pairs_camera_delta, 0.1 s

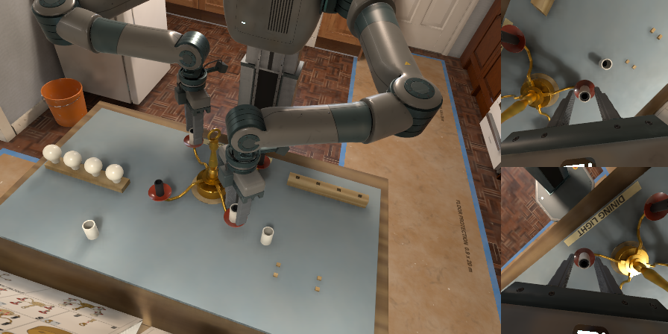R -163 -97 978, -10 67 73, 44 69 -57, 50. L -35 103 810, -11 67 73, 44 69 -57, 50. Base. Camera 757, 10 -67 -73

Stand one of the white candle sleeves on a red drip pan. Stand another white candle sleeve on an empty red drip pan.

R: position x=+0 y=+0 z=-1 rotation rx=-0.1 ry=+0.0 rz=+0.0 | L: position x=+0 y=-1 z=-1 rotation rx=+0.0 ry=-0.1 rz=+0.0 grip=-1 | base forward=+0 left=+0 turn_left=+0.0
